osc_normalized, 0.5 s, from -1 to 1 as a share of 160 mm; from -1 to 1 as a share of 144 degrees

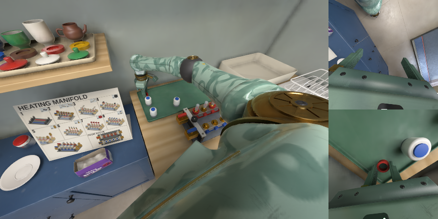R 595 -323 920, -2 -2 -100, -65 76 0, 32. L 204 463 1123, 0 1 -100, -50 87 0, 110. Base. Head -42 50. Camera 110 -51 1409, 48 -43 -77, -67 -74 0

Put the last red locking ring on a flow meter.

[-0.071, -0.028, 0.220, 0.001, -0.001, -0.005, 0.47, 0.000, 0.000, 0.000, 0.000, 0.000, 0.000, -1.00, 0.000, 0.000, 0.000, 0.000, 0.000]
